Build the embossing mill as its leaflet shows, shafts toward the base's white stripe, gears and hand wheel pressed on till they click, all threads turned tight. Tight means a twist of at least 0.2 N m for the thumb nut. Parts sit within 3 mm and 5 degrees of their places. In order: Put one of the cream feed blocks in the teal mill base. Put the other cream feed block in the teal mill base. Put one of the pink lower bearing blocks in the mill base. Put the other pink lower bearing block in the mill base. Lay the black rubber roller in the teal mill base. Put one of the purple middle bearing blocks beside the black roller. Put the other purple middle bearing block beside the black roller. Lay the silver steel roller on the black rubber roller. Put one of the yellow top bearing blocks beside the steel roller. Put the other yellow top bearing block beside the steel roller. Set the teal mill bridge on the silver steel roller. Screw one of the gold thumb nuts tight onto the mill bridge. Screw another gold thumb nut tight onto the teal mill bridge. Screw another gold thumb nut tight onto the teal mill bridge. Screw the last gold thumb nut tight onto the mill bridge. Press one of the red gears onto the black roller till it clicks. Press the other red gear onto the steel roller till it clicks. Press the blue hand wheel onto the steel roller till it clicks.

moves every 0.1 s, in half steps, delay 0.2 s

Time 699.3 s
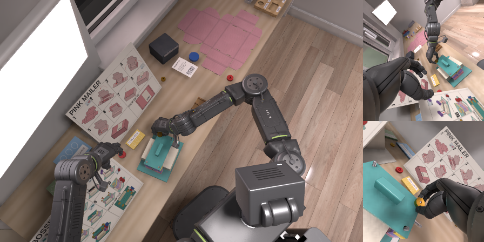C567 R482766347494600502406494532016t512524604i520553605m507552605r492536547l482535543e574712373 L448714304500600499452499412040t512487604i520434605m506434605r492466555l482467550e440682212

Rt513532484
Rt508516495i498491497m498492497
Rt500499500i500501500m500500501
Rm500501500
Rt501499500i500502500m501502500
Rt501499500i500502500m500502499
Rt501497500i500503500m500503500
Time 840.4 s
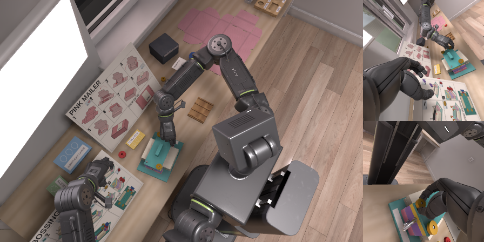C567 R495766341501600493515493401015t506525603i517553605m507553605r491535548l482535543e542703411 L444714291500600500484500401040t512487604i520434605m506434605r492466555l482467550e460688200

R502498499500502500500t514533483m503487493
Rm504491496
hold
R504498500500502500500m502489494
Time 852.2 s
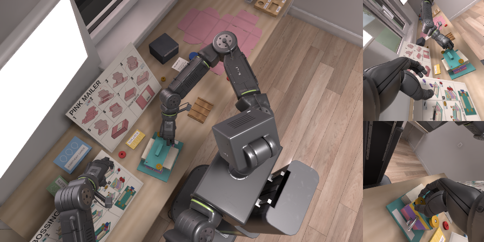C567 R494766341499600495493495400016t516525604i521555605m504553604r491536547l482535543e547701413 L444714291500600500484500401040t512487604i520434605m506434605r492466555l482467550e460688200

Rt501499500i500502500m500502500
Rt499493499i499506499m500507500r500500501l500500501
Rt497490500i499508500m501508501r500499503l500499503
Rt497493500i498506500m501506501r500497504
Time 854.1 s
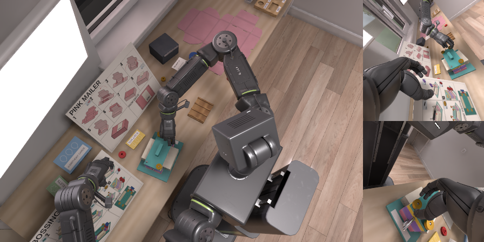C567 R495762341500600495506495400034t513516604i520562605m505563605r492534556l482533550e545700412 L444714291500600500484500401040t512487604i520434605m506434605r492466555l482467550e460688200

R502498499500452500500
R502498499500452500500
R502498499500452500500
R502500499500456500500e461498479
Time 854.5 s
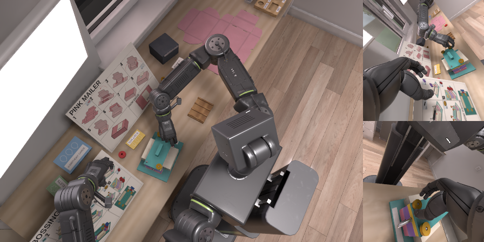C567 R495762341502600495535494407034t513516604i520562605m505563605r492534556l482533550e538702409 L444714291500600500484500401040t512487604i520434605m506434605r492466555l482467550e460689200

R502500499500464500500e466486479
R503500501500476500500
R503498501
hold
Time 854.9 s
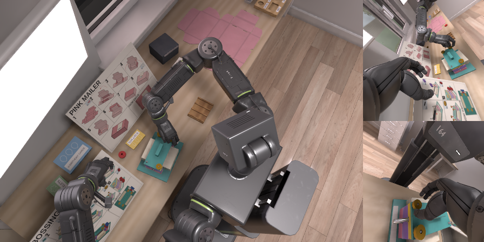C567 R495762341503600495559494419034t513516604i520562605m505563605r492534556l482533550e532702406 L444714291500600500484500401040t512487604i520434605m506434605r492466555l482467550e460688200

hold
hold
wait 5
R502508499e494498496
R502518499502502499500e494494496
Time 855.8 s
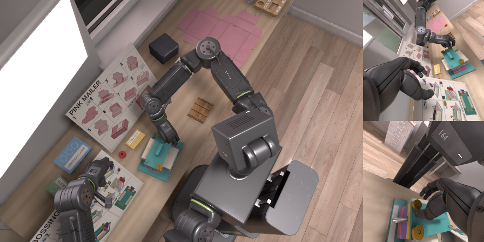C567 R495762341504600495563494423034t513516604i520562605m505563605r492534556l482533550e530701405 L444714291500600500484500401040t512487604i520434605m506434605r492466555l482467550e460689200

R503522501e494492496
R503520501e494496496
R503514501e497500499
Re497502499
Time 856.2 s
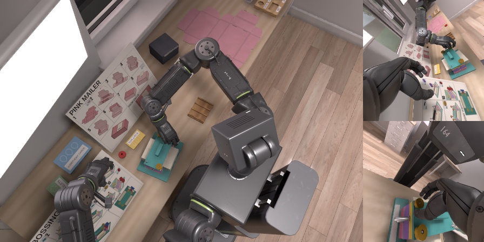C567 R495765341504600496562494422034t513516604i520562605m505563605r492534556l482533550e529700404 L444714291500600500484500401040t512487604i520434605m506434605r492466555l482467550e460689200

hold
hold
hold
Rt500502500i500498500m500497500
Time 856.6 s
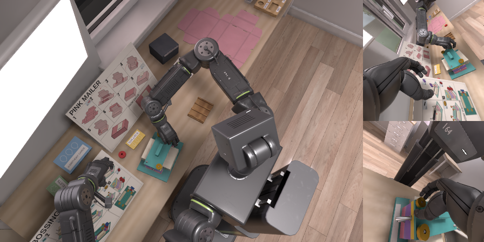C567 R495767341504600496562494422034t513516604i520562605m505563605r492534556l482533550e529700404 L444714291500600500484500401040t512487604i520434605m506434605r492466555l482467550e460688200

Rt500504500i500495500m500495500
Rm500495500
Rt500504500i500495500m500495500
Rt500504500i500495500m500495500
Rt500504500i500495500m500501500
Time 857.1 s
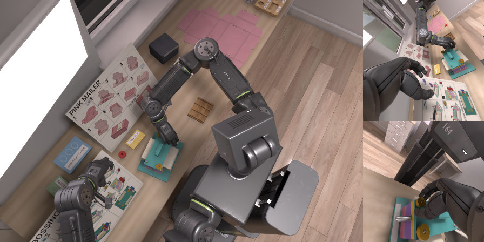C567 R495767341504600496562494422026t513519604i520558605m505558605r492534556l482533550e529700404 L444714291500600500484500401040t512487604i520434605m506434605r492466555l482467550e460688200

Rt500504500i499501500m500501500
Rt500504500
Rt500504500
Rt500504500
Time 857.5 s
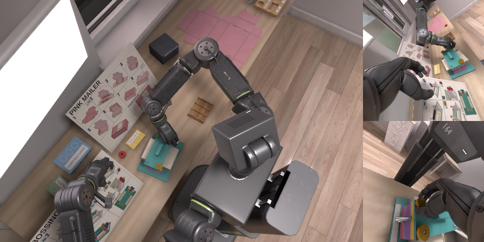C567 R495767341504600496562494422022t513523604i520557606m505558606r492534556l482533550e529700404 L444714291500600500484500401040t512487604i520434605m506434605r492466555l482467550e460688200

Rt500505500
Rt500507498i500495499m500495498l501500500
Rt502521492i499488497m499488496r500500498l501501499
Rt504532484i498482494m499482492l501500498
Rt505535481i497482493m499482491r500500497l501500498
Ri497482493m500482492l500500498
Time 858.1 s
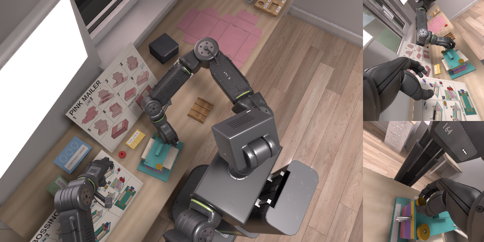C567 R495767341504600496562494422017t513526604i520556605m505556605r492534555l482533549e529700404 L444714291500600500484500401040t512487604i520434605m506434605r492466555l482467550e460688200

Rr500500498l500500498
Rr500500498l500500498
Rr500500498
Ri497482493r500500498l500501498
hold
Rr500500498l500501498
R504500500500502500500
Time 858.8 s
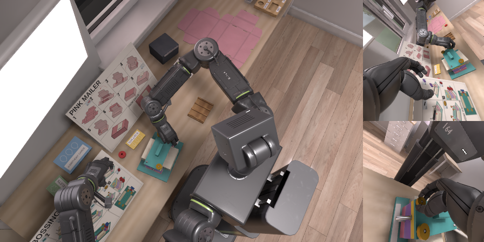C567 R494767341504600496562494422016t513527604i521555605m506556605r492534550l482534544e529700404 L444714291500600500484500401040t512487604i520434605m506434605r492466555l482467550e460688200

R504500500500514500500
R506498500501526502500i496482493r500501499l500501499
R506498500499534503500
R504500498498538501500e531494518
R504500498498540501500
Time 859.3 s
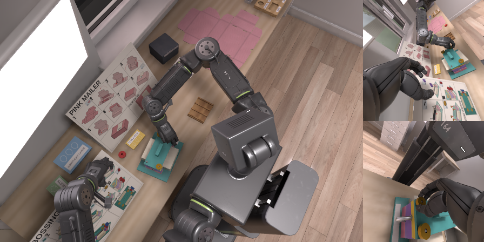C567 R494767341504600496557495418016t513527604i521555605m506556605r492534548l482534543e531700405 L444714291500600500484500401040t512487604i520434605m506434605r492466555l482467550e460688200

R501498497500538500500t509535481r500501499
R501498497500526500500
hold
hold
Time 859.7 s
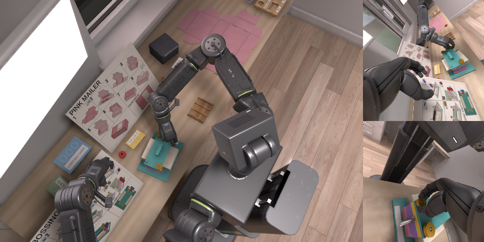C567 R495767341502600495536495407016t509527604i520554605m507556605r492535548l482535543e536699408 L444714291500600500484500401040t512487604i520434605m506434605r492466555l482467550e460688200

Rt512535481r499501500
hold
R501498497500502500500
R501498497500512500500t513535480
R502498499500520500500
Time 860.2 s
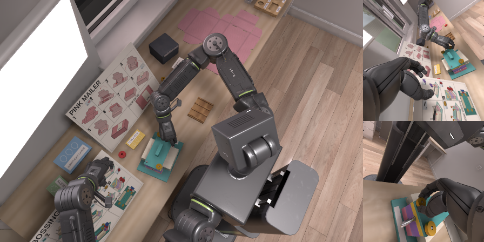C567 R495767341502600495531494405015t508527604i520554605m507556605r491536547l482535543e537699409 L444714291500600500484500401040t512487604i520434605m506434605r492466555l482467550e460688200

R504498498500518500500
Rt514535480i497482493m497482491
hold
hold
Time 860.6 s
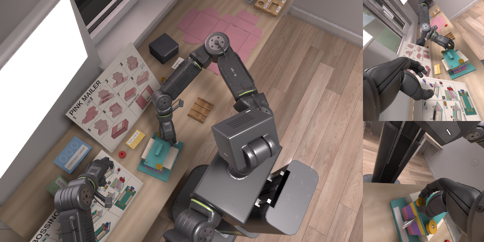C567 R495767341502600495522494403015t508527604i521554605m507556605r491536547l482535543e539699410 L444714291500600500484500401040t512487604i520434605m506434605r492466555l482467550e460688200

R503498497501512502500t515535480m500483492
R504498498501522502500
R504498498500520500500
Rt516536479i495482492
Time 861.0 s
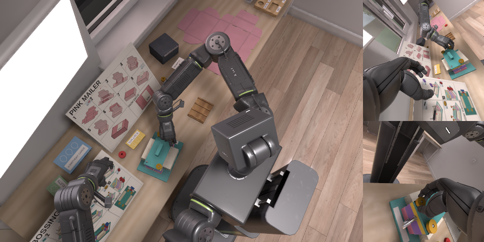C567 R495767341501600495519495402014t509527604i522554605m506555605r491536547l482535543e540699410 L444714291500600500484500401040t512487604i520434605m506434605r492466555l482467550e460688200

hold
hold
Rt514529487i498485495m498487494
Rt506510497i500495498m499495498
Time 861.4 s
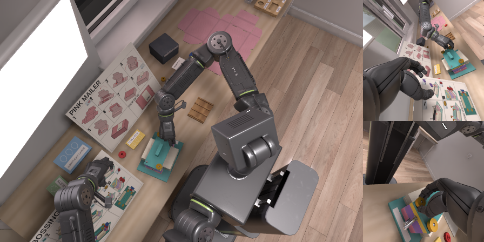C567 R494767341501600495512495401015t508527604i520555605m507555605r491536547l482535543e541698411 L444714291500600500484500401040t512487604i520434605m506434605r492466555l482467550e460688200

Rt500499500i501500500m500501500
Rt500499500i500501500m500501500
Rt501499500i500502500m500502500
Rt502499500i499503500m500502500
Rt502494500i499506500m500505500r500499501l500500501
Rt504490500i500507500m499507500r500499504
Rt504492500i500504500m499504500r500499503l501498504
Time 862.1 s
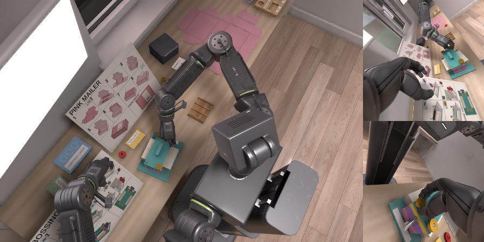C567 R495767341501600495512495401021t507523604i521557605m507558605r491536547l482535543e542698411 L444714291500600500484500401040t512487604i520434605m506434605r492466555l482467550e460688200

Rt503497500m498501500r500499505l501497504
Rl501499504
Rr500499504l500500503
Rr500500502
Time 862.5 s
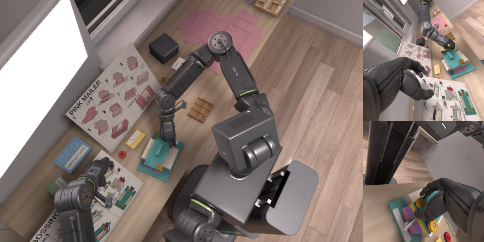C567 R495767341501600495512495401035t512515604i520563605m506563605r491534551l482533546e542698411 L444714291500600500484500401040t512487604i520434605m506434605r492466555l482467550e460688200

Rr500500502
Rl500500501
hold
R502494499t500497500i500503500m500503500
R503470501500502500500e506476500
R504446509502506499500
